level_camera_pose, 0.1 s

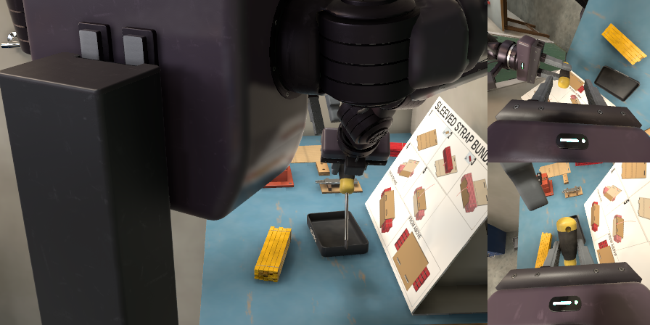R 178 485 1079, 0 72 69, 100 5 -6, 33. L 146 417 1140, 16 79 -60, -31 61 72, 62. Base. Camera 707, -1 40 92, 100 2 0
R545621520500572569600505494033 L537604535516579440469561572062 B500500500

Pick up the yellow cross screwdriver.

R547618523499566575600494506001 L543601536513580442492559580062
